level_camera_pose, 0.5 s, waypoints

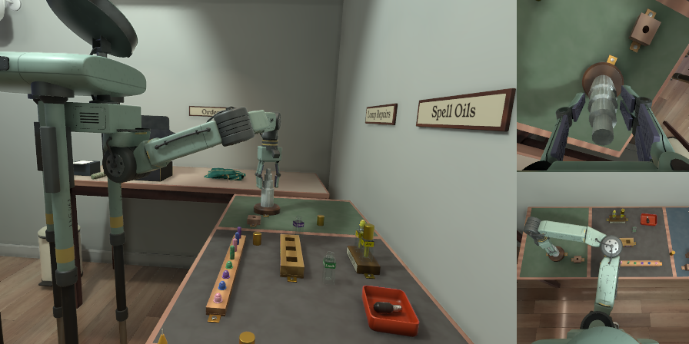R 49 256 1214, 0 100 0, -95 0 -30, 58. Base. Camera 372, 1 17 99, 100 -4 0
R512564553500600500405500470058 B500500500

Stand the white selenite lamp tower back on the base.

R512559553500600500405500470090
